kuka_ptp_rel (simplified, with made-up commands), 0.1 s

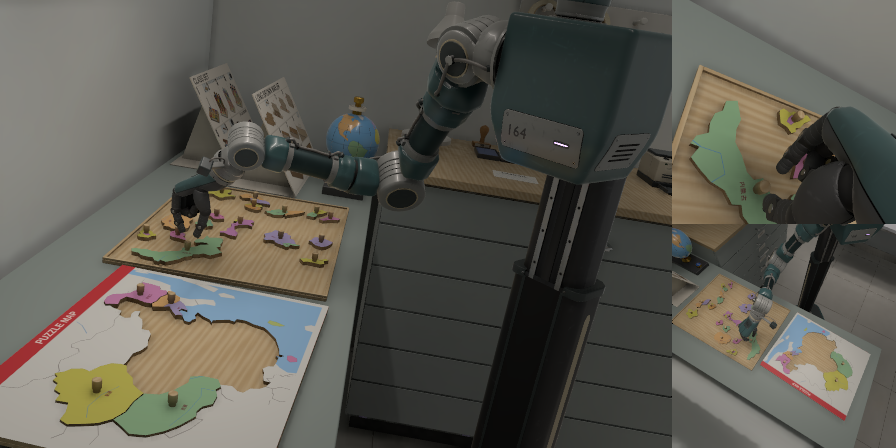R joints -17 29 35 101 9 -73 42, 333 -573 63, -1 0 -100, 42 -91 0, 11, tips 15 29 124, 15 65 125, 7 44 74, -9 41 66, -21 39 59. Torso joints 777. Base. Camera 959 545 564, -64 -70 -33, -76 63 14

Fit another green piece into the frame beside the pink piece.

PTP_REL {A1 0.03, A2 -0.25, A3 -0.02, A4 -0.33, A5 -0.14, A6 0.71, A7 0.08}
GRIP(10.8)
